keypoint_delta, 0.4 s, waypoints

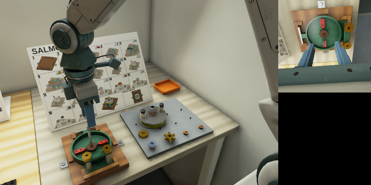R -140 340 415, 1 100 -1, 48 -1 -88, 43. Base. Camera 1268, 0 53 85, 100 1 0

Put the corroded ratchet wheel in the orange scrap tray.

R494583498499500502500501502 B500500500
